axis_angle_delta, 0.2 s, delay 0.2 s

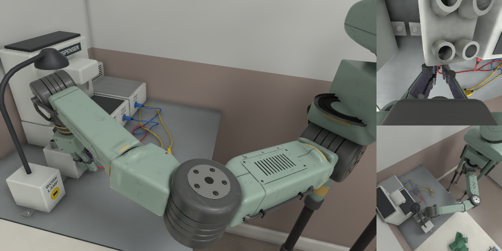R 805 -31 47, -3 -26 -96, -11 -96 26, 10. Base. Camera 528 458 503, 3 -85 -53, -99 -8 8

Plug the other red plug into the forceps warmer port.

position: -0.1 -0.1 0.1; rotation: -0.49 -0.80 0.35 0.1; gripper: 2.5
base: 0.0 0.0 0.0
